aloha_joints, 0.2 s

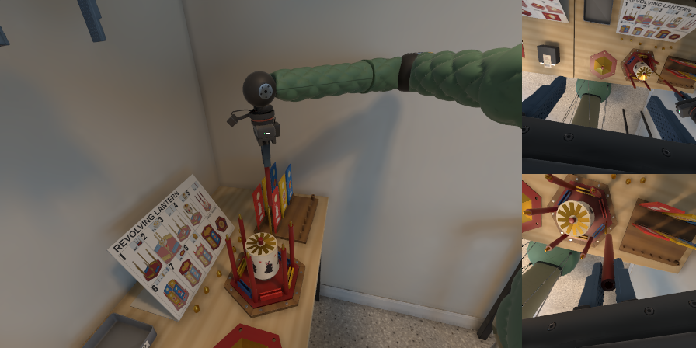R joints 75 76 -75 122 87 -93 13, 619 -433 395, 0 0 -100, 53 -85 0, 15. L joints 120 20 -94 89 -62 97 -110, 738 -64 746, 0 0 -100, 0 -100 0, 110. Torso joints 872. Base. Camera 350 162 710, 39 -79 -48, -92 -39 -9
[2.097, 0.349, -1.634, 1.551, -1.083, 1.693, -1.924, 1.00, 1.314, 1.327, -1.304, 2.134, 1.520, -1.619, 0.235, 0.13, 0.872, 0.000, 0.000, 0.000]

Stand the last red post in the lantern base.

[2.098, 0.348, -1.634, 1.552, -1.082, 1.693, -1.922, 1.00, 1.311, 1.315, -1.300, 2.142, 1.516, -1.616, 0.254, 0.00, 0.872, 0.000, 0.000, 0.001]
